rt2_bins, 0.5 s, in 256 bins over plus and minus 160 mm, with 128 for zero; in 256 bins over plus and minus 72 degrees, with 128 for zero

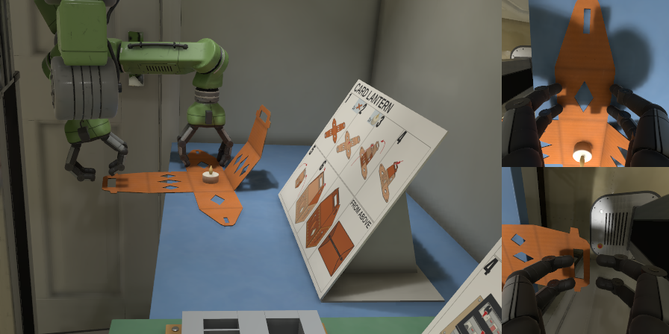R 115 -6 20, 26 0 -97, -97 0 -26, 29, tips 18 -23 131, 18 22 130, -18 22 130, -18 -23 130. L 357 115 15, -1 0 -100, 100 0 -1, 71, tips 19 44 146, 18 -43 146, -18 -44 146, -18 43 145. Base. Camera 143 -1179 436, 24 92 -31, 97 -23 6

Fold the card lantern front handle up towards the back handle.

0 129 129 121 128 128 128 196 128 128 128 128 128 128 128 128 128 128 128 128 128 128 128 128 128 128 104 128 128 128 128 127 128 128 128 128 128 128 128 128 128 128
